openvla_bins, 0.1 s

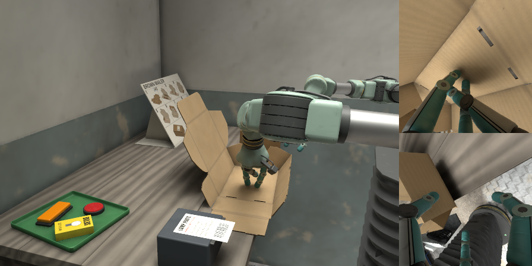R 328 34 1241, -46 89 1, 87 45 21, 110, tips 0 -63 147, 55 31 146, -55 32 147. L 161 156 1018, 6 83 55, -50 50 -71, 29, tips 0 -33 130, 13 -12 155, -15 -8 155. Base. Camera 1286, 0 -96 -29

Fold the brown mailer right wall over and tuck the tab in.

126 130 122 128 128 128 199 128 128 128 128 128 128 128 128 128 128 128 128 128 128 128 61 128 128 128 127 128 128 128 128 128 128 128 128
